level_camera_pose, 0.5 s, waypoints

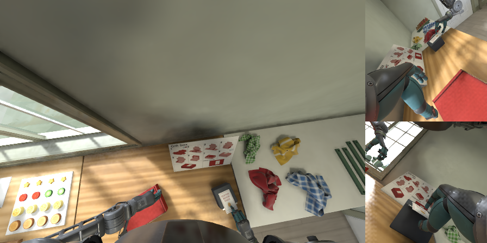R 300 883 -233, -28 65 71, -23 -76 61, 21, tips 15 22 124, 15 73 125, 6 43 75, -10 40 66. L -178 792 -142, -5 99 13, -95 -1 -31, 78, tips 15 0 125, 23 -93 126, 6 -93 125, -10 -40 66. Base. Head 0 69. Camera 965, 0 93 36, 100 0 0
R575721192472565571477424561021t500500500i500500500m500500500r500500500 L455698214495599513405499469078t500500500i500500500m500500500r500500500 B500500500 E500500

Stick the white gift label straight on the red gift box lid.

R575721192473565571477424561011t500507500i500492500 Li501500499 E501496
